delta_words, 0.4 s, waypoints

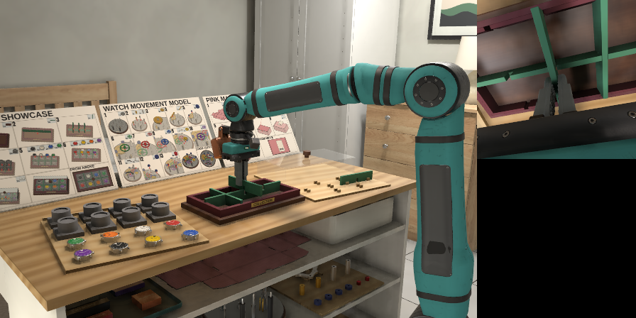R 11 413 1426, 1 100 0, -77 0 -64, 7. Base. Camera 485, 0 23 97, 100 -1 0

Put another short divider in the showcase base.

R down 8 close 7 B500500500
